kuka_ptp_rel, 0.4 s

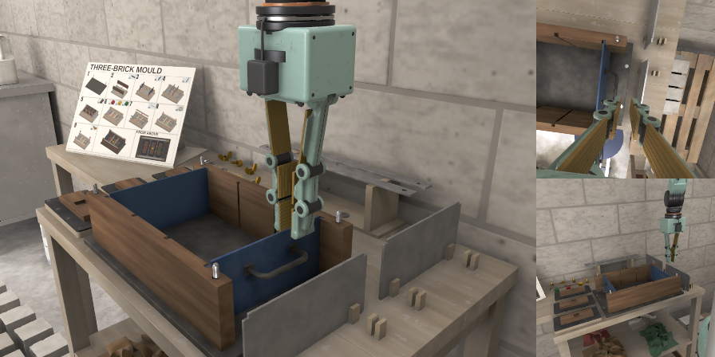R joints 23 27 122 0 31 -18, 598 -243 181, 0 0 -100, -10 -100 0, 19. Torso joints 159. Base. Camera 164 -611 448, 68 65 -35, 69 -73 -2

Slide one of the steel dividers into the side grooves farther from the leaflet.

PTP_REL {A1 3.22, A2 1.86, A3 0.13, A4 -0.02, A5 -1.98, A6 -3.19}
